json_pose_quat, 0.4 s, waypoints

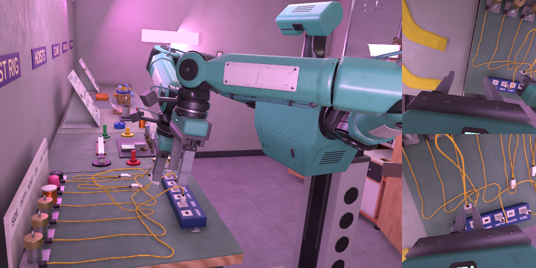R 569 53 129, 19 -14 -97, -19 -98 10, 16. L 584 259 219, 15 -2 -99, -11 -99 1, 70. Base. Camera 811 878 480, -39 -88 -26, -92 39 6
{"right": {"position": [0.569, 0.053, 0.129], "rotation": [0.061, 0.989, -0.092, 0.101], "gripper": 0.016}, "left": {"position": [0.584, 0.259, 0.219], "rotation": [0.008, 0.995, -0.055, 0.078], "gripper": 0.070}, "base": [0.000, 0.000, 0.000]}

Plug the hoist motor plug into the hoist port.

{"right": {"position": [0.512, 0.086, 0.122], "rotation": [0.046, 0.947, -0.071, 0.311], "gripper": 0.000}}
